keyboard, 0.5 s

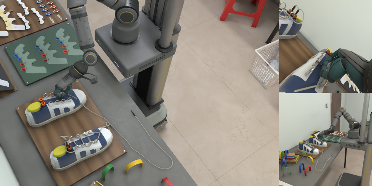R -231 1202 756, -28 93 -24, -75 -37 -55, 0, tips 15 32 91, 16 45 92, 5 38 53. Base. Camera 2103, 8 83 55, 100 -9 0

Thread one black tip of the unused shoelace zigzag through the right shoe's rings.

> d5 f8 s10 k5 q2 l3 thumb 0 -5 2 index -1 6 4
